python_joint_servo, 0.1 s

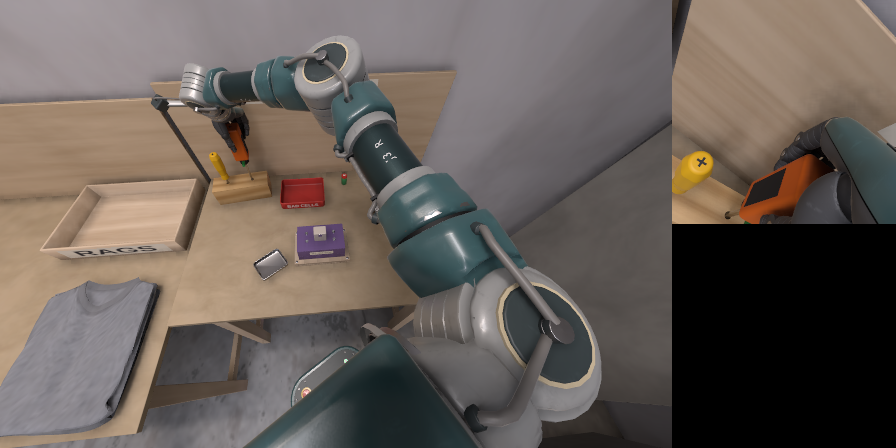R joints 100 15 -118 52 -102 59 -111, 771 -119 227, -1 0 -100, 91 -41 -1, 36, tips 14 19 124, 21 70 125, 3 70 126, -13 70 122, -28 66 109. Torso joints 806. Base. Head -35 56. Camera 115 -43 655, 46 -32 -83, -57 -82 0
arm.servo_j([1.739, 0.263, -2.061, 0.904, -1.774, 1.029, -1.931])
arm.gripper.move(0.036)
arm.move_thumb(0.014, 0.019, 0.124)
arm.move_index(0.021, 0.070, 0.125)
arm.move_middle(0.003, 0.070, 0.126)
arm.move_ring(-0.013, 0.070, 0.122)
arm.move_little(-0.028, 0.066, 0.109)
torso.move(0.806)
base.move(0.000, 0.000, 0.000)
head.move(-0.604, 0.979)

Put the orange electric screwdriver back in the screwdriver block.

arm.servo_j([1.703, 0.255, -2.070, 0.888, -1.793, 1.001, -1.914])
arm.gripper.move(0.021)
arm.move_thumb(0.017, 0.062, 0.107)
arm.move_index(0.020, 0.047, 0.117)
arm.move_middle(0.005, 0.056, 0.120)
arm.move_ring(-0.012, 0.063, 0.120)
head.move(-0.601, 0.978)
